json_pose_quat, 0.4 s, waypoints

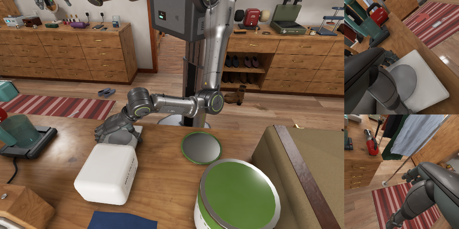R 569 -452 408, 0 0 -100, 100 0 0, 114, tips 18 -13 147, 25 124 148, 5 125 149, -15 125 145, -33 123 122. L 620 285 11, 1 -1 -100, -70 71 -2, 114, tips 19 26 139, 25 -138 141, 5 -138 141, -15 -138 137, -32 -126 121. Camera 735 789 556, -46 -59 -66, -79 62 -1
{"right": {"position": [0.569, -0.452, 0.408], "rotation": [0.002, -0.707, -0.707, 0.001], "gripper": 0.114, "thumb": [0.018, -0.013, 0.147], "index": [0.025, 0.124, 0.148], "middle": [0.005, 0.125, 0.149], "ring": [-0.015, 0.125, 0.145], "little": [-0.033, 0.123, 0.122]}, "left": {"position": [0.620, 0.285, 0.011], "rotation": [0.003, -0.380, 0.925, -0.007], "gripper": 0.114, "thumb": [0.019, 0.026, 0.139], "index": [0.025, -0.138, 0.141], "middle": [0.005, -0.138, 0.141], "ring": [-0.015, -0.138, 0.137], "little": [-0.032, -0.126, 0.121]}}

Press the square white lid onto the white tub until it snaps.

{"right": {"position": [0.568, -0.452, 0.409], "rotation": [0.001, -0.707, -0.707, 0.001]}, "left": {"position": [0.616, 0.282, 0.034], "rotation": [0.006, -0.382, 0.924, -0.008], "thumb": [0.018, 0.013, 0.144], "index": [0.025, -0.127, 0.145], "middle": [0.005, -0.131, 0.143], "ring": [-0.015, -0.137, 0.137], "little": [-0.033, -0.128, 0.119]}}
